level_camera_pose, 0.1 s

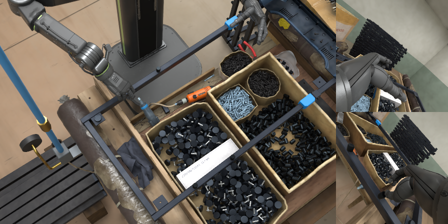R -105 1367 640, 9 99 -5, 84 -10 -53, 19, tips 13 25 103, 20 56 104, 6 57 104, -8 34 54, -18 33 48. L 286 1170 769, -54 16 -82, -83 2 55, 81, tips 13 10 103, 18 -89 104, 3 -89 105, -11 -90 102, -24 -88 86. Camera 1590, 3 92 39, 100 -3 0
R474842410509599495584490447019t500500500i500500500m500500500r500500500l500500500 L572792442446516418417502555081t500500500i500500500m500500500r500500500l500500500

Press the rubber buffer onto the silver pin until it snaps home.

R471842412501600499585498447027t500494501i500503501m500503502r500500502l500500501 L572792442446516417417502555081
